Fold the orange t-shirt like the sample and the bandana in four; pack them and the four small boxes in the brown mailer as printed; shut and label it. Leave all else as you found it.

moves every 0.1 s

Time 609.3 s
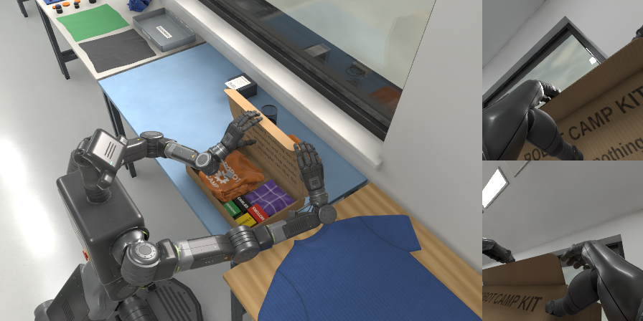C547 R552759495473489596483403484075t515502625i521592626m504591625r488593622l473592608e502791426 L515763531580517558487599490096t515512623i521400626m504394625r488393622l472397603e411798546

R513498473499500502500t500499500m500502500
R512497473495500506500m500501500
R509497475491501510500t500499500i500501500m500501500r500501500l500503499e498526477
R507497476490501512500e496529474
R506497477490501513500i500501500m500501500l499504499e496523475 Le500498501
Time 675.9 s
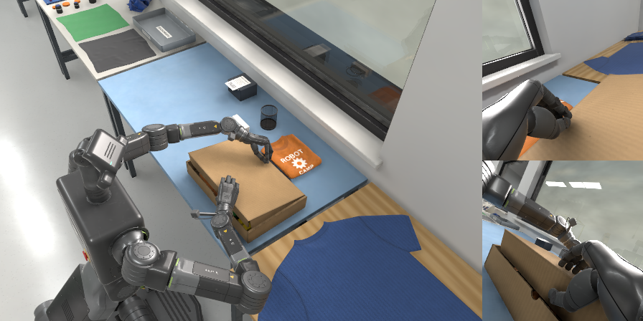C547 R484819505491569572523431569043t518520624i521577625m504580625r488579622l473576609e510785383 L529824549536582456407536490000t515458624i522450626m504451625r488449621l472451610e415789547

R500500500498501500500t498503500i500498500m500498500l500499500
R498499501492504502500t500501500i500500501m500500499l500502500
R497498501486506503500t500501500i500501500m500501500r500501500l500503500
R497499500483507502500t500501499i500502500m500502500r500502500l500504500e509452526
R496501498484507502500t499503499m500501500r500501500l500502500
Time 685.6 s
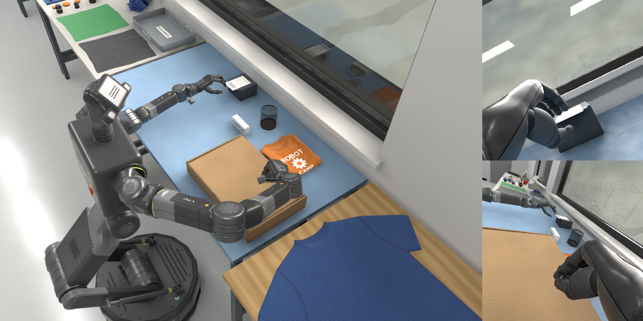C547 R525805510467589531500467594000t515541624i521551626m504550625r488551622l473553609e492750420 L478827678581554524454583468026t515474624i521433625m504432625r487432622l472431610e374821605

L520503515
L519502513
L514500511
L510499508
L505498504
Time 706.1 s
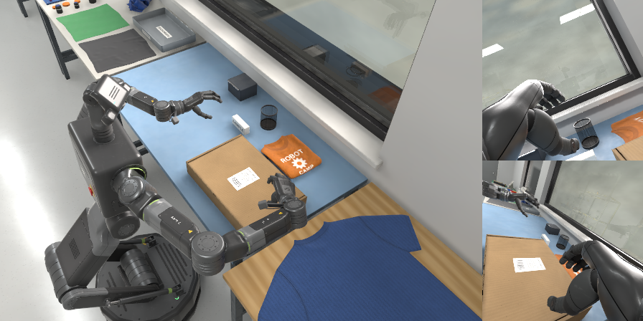C547 R529793480470585544509457590060t515509624i521584626m504585625r487585622l472587609e479757398 L472793596580558515450579464069t515495624i521411626m504411625r488410622l473411609e356790626

R510498487i500505500r500505500l501502500
R505499494500500500500
R501499499l499503499
hold
hold
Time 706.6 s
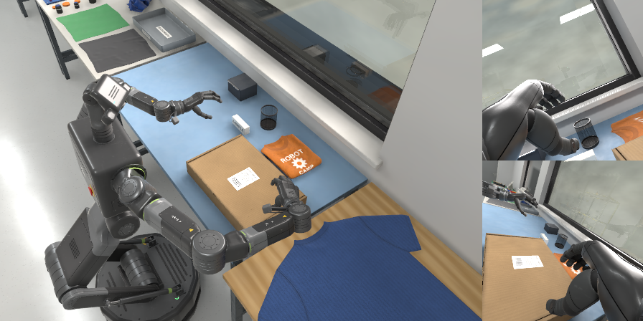C547 R531793478470585544509456590069t515505624i521589626m504589625r487589622l473589609e479757399 L472793596580558515449578464069t515495624i521411626m504411625r488410622l473411609e356790626

L499499500
hold
hold
hold
hold
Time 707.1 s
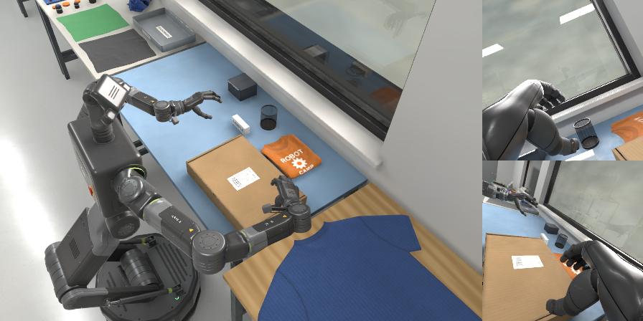C547 R531793478470585544509457590069t515505624i521589626m504589625r487589622l473589609e479757399 L472793596580558515450578464069t515495624i521411626m504411625r488410622l473411609e356790626

done
